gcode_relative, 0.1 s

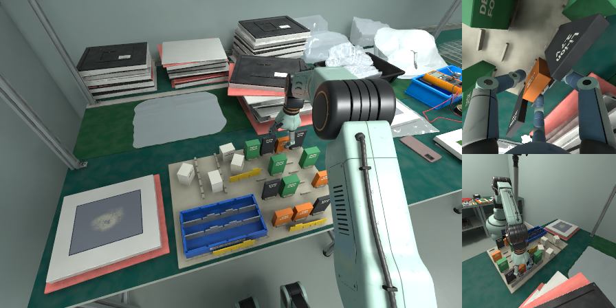R 585 -178 822, 0 1 -100, 100 1 0, 50, tips 0 -33 147, 29 16 147, -28 16 146. Base. Camera 52 190 1437, 63 -17 -75, -26 -97 0

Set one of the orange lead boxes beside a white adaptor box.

G91 G1 X0.0 Y0.0 Z0.0 A0.0 B0.0 C0.0 S47.6
M100 (thumb) 0.0 2.7 0.1
M100 (index) -3.1 -1.5 -0.5
M100 (middle) 2.1 -1.0 -0.3
